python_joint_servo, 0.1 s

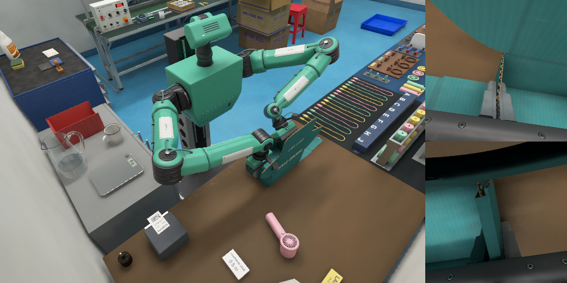R joints 99 34 -102 113 -87 80 -100, 507 -99 33, 1 1 -100, -2 -100 -1, 18. L joints 112 30 -123 132 39 -76 115, 548 107 64, 76 -1 -65, -2 -100 0, 2. Torso joints 513. Base. Camera 912 -649 931, -55 42 -72, 65 76 -5
right.servo_j([1.728, 0.585, -1.784, 1.980, -1.512, 1.396, -1.750])
right.gripper.move(0.018)
left.servo_j([1.957, 0.524, -2.146, 2.305, 0.686, -1.321, 2.013])
left.gripper.move(0.002)
torso.move(0.513)
base.move(0.000, 0.000, 0.000)

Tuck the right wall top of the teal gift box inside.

right.servo_j([1.722, 0.588, -1.794, 1.981, -1.526, 1.397, -1.749])
right.gripper.move(0.014)
left.servo_j([1.944, 0.519, -2.157, 2.311, 0.645, -1.340, 2.036])
left.gripper.move(0.000)
